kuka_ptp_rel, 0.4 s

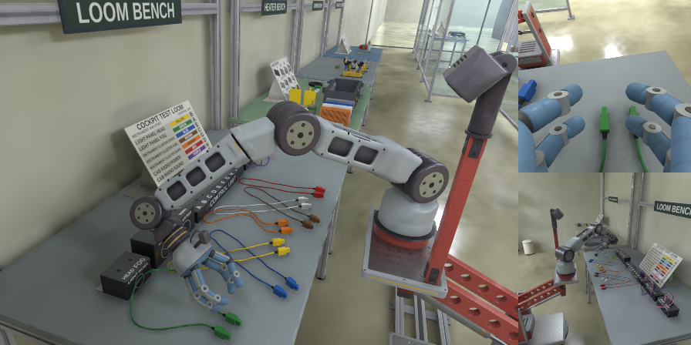R joints -36 62 63 36 98 -54, 662 459 81, -81 14 -57, 17 99 0, 41, tips 18 -29 147, 18 29 147, -18 29 146, -18 -29 147. Torso joints 415. Base. Camera 421 1015 679, 27 -86 -44, -94 -33 4

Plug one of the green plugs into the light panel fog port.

PTP_REL {A1 0.44, A2 3.30, A3 -1.12, A4 -0.14, A5 -1.84, A6 -1.31}
GRIP(20.8)
SET_thumb({thumb_x 0.0, thumb_y 9.0, thumb_z 0.0})
SET_index({index_x 0.0, index_y -12.3, index_z 0.1})
SET_middle({middle_x 0.0, middle_y -12.1, middle_z 0.1})
SET_ring({ring_x 0.0, ring_y 9.9, ring_z 0.1})
